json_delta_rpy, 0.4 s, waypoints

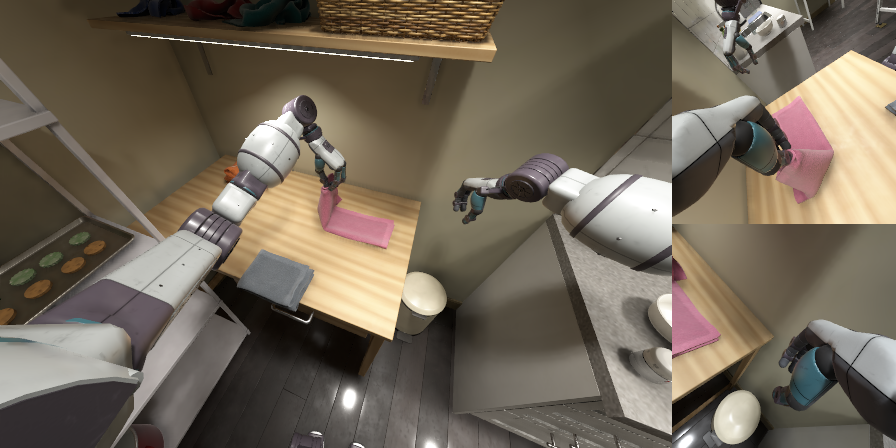R 749 -286 983, -1 1 -100, 98 21 -1, 37, tips 21 29 153, 30 87 155, 6 87 155. L 786 178 996, 2 9 -100, 14 99 9, 0, tips 22 -51 152, 28 -70 154, 6 -66 153. Base. Head 12 48. Camera 151 16 1506, 66 14 -74, 21 -98 0

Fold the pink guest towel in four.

{"right": {"position": {"x": 0.5, "y": 0.4, "z": -0.4}, "rotation": {"roll": -0.1, "pitch": 0.9, "yaw": -0.3}, "thumb": {"thumb_x": 0.3, "thumb_y": 0.4, "thumb_z": 0.1}, "index": {"index_x": -0.1, "index_y": -1.3, "index_z": 0.0}, "middle": {"middle_x": 0.1, "middle_y": -0.8, "middle_z": -0.1}}, "left": {"position": {"x": -13.3, "y": -72.9, "z": -1.2}, "rotation": {"roll": 8.0, "pitch": -0.7, "yaw": -0.3}, "thumb": {"thumb_x": 3.1, "thumb_y": -21.8, "thumb_z": -9.7}, "index": {"index_x": 0.4, "index_y": 19.1, "index_z": -8.0}, "middle": {"middle_x": 0.0, "middle_y": 6.0, "middle_z": -3.0}}, "base": {"forward": 0.2, "left": 0.0, "turn_left": 0.0}}
